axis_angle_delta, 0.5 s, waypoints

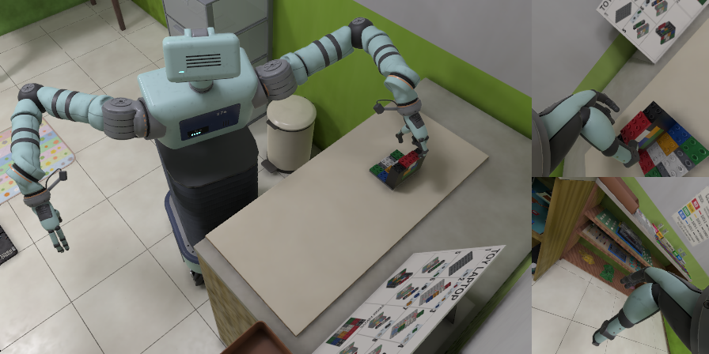R 264 -498 823, 0 0 -100, 100 0 0, 81, tips 13 -10 103, 18 89 104, 3 90 105. L 480 488 958, 0 1 -100, -97 -26 0, 38, tips 13 -6 97, 13 -76 100, 6 -36 62. Base. Camera 1049 -216 1892, -55 24 -80, 41 91 0

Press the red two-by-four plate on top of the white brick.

right position: 0.0 0.0 0.0; rotation: -0.75 -0.61 0.25 0.2
left position: -4.4 -4.5 4.1; rotation: -0.74 -0.59 0.33 0.5; gripper: 4.7; thumb: 0.0 0.7 0.6; index: 0.0 -0.5 0.5; middle: 0.0 0.0 0.0
base: 0.0 0.0 0.0
